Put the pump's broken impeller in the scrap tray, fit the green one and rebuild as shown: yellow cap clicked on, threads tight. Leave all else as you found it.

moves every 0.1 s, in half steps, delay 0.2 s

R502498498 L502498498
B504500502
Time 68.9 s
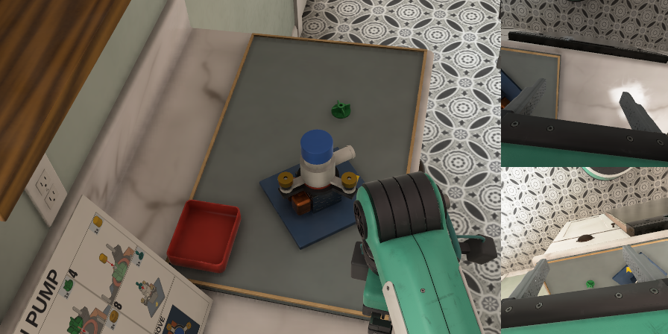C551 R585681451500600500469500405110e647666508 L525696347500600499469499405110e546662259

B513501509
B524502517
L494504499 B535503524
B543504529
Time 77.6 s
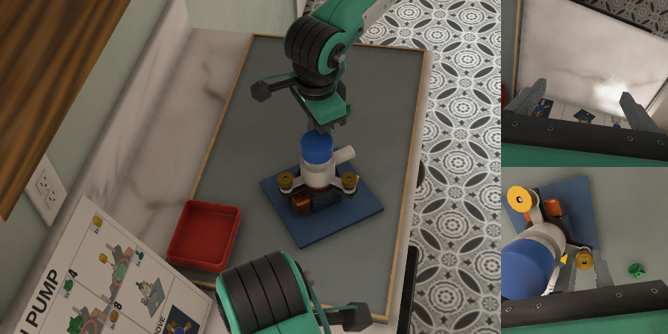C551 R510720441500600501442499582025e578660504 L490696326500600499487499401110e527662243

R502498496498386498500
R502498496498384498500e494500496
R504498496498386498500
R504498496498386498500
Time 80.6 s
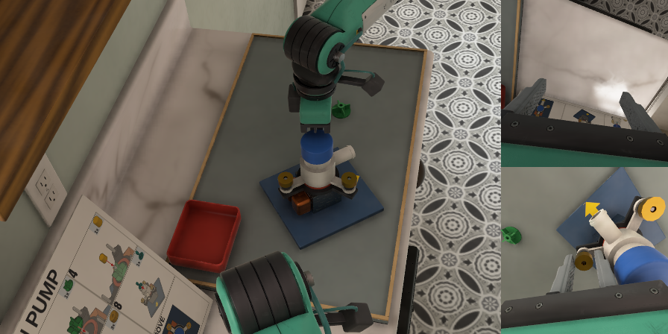C551 R510720440500600500465500406030e578661504 L490696326500600499487499401110e527661243

R504500500500620500500e498494498
R504498498500620500500
R502496498500620500500
R502498498500620500500
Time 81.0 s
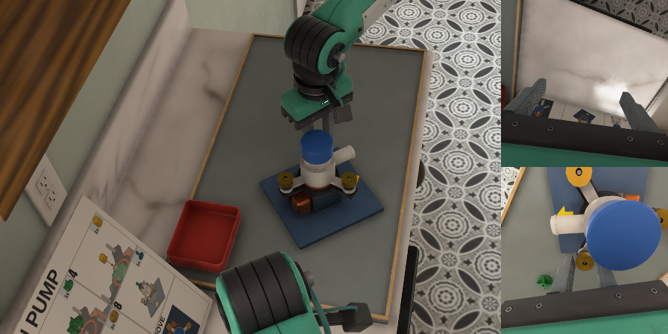C551 R510720440500600500405500469030e578660504 L490696326500600499487499401110e527661243

R502500500502618500500
R502498500502618500500e494494496
R502498498500620500500
R502498498500620500500
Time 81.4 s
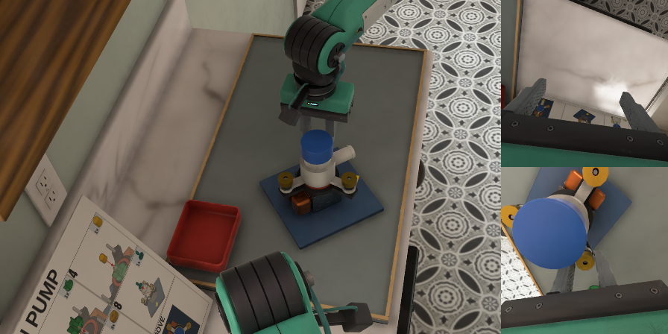C551 R510720440500600500416500555030e578660504 L490696326500600499487499401110e527661243

R502498500500620500500
R502498500500620500500
R502498498500620500500e496498498
R502498498502618500500 Le498508502
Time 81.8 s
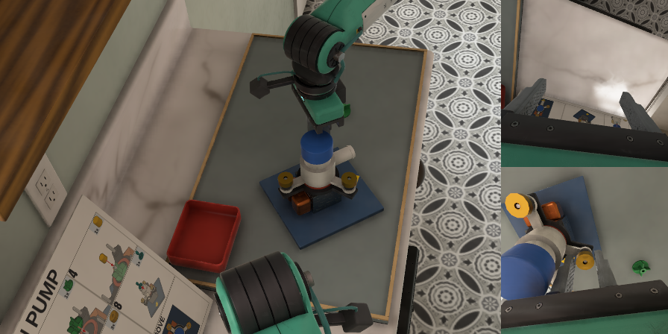C551 R510720440500600499491501600030e578661504 L490696326500600499487499401110e527661243

R502498498502618500500e492494494
R502500500500614500500
R502496500500590500500
R504498500500562500470
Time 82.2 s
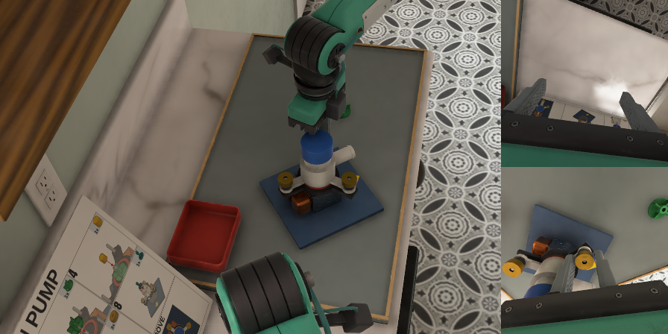C551 R510719440500600500571500571030e578660504 L490696326500600499487499401110e527662243

R502498498500532500500
hold
hold
R502498498502492500500
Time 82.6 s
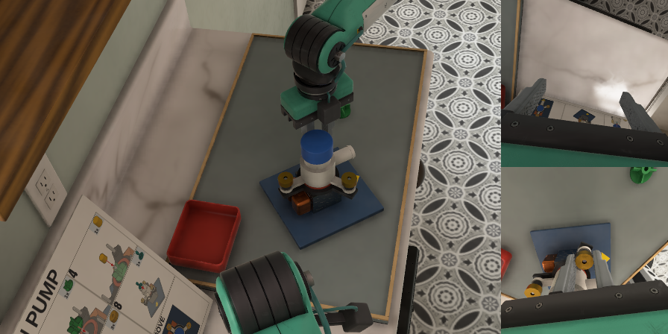C551 R510719440500600500588501547025e578660504 L490696326500600499487499401110e527662243

R502498498500452500500
R502498498500410500500e494500496
R502498498500390500500
R502498498500386500500
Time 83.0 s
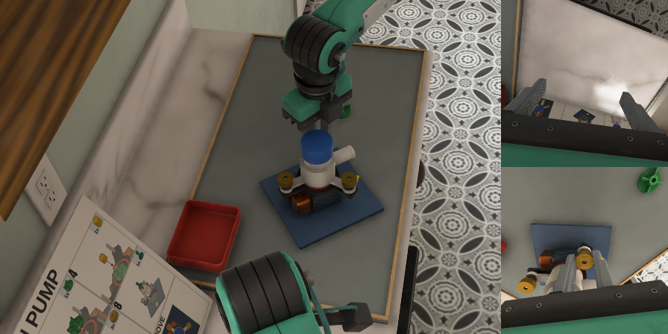C551 R510719440500600500567500574025e578660504 L490696326500600499487499401110e527661243

R502498498500386500500e496498496 Le498502500
R502498498500386500500
R502498498500388500500
R502498498498388500500
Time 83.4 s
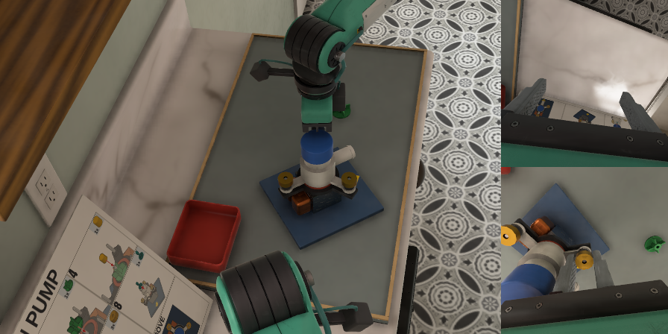C551 R510719441500600500488500599025e578660504 L490696326500600499487499401110e527661243

R502498496498388500500e496502498
R502498496498386500500 Le498508502
R502498496498386500500
R502498496498388500500
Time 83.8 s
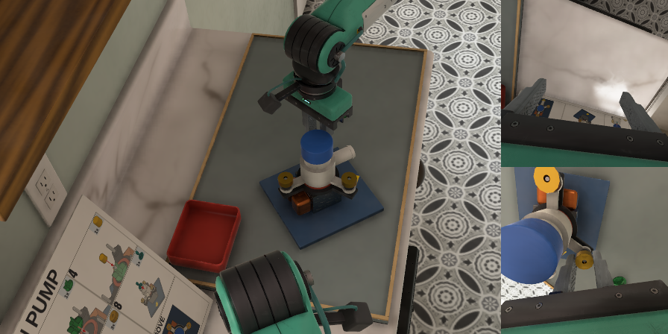C551 R510719441500600500418500557025e578660504 L490696326500600499487499401110e527661243

R502498496498388500500e496496496 Le496500504
R504498496498386500500
R504498496498386500500
R504498496500386500500
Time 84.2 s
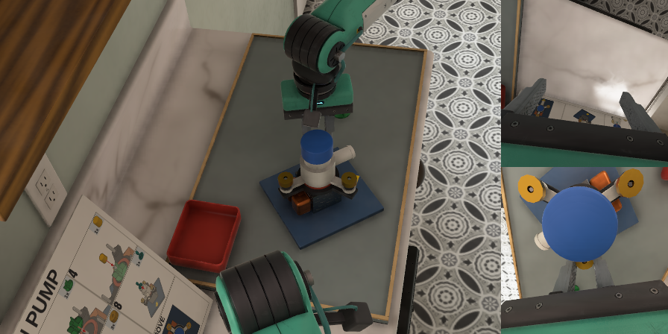C551 R510719441500600500406500465025e578660504 L490696326500600499487499401110e527662243

R504498496500388500500e492498494
R504498496500388498500
R504498496500386498500
R504498496500386498500
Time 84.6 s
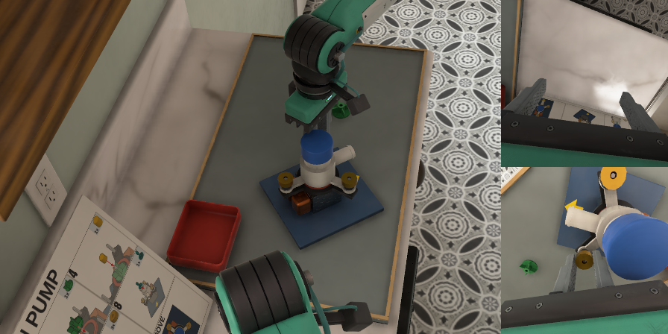C551 R510719441500600500454500411025e578660504 L490696326500600499487499401110e527662243

R504498496500388498500e496500498
R504498498500394500500
R504498498500434500500
R504498498500476500500
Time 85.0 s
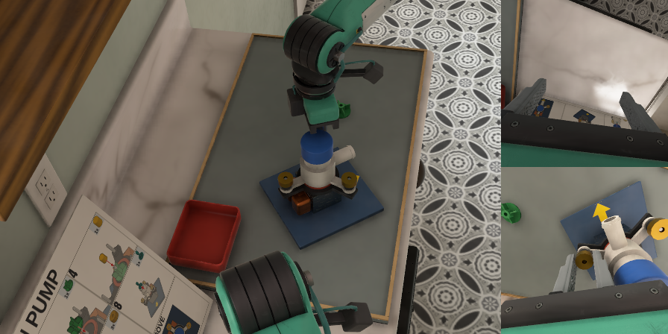C551 R510719440500600500541500409025e578661504 L490696326500600499487499401110e527662243

hold
hold
R504498498500502500510
R504498498500502500505
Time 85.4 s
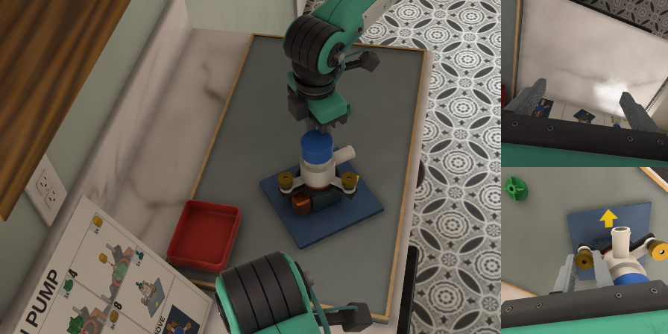C551 R510719440500600500545500411026e578661504 L490696326500600499487499401110e527662243

R504498498500510500500
R502498500500550500500
R502498500500594500500e496498498
R502498500500616500500
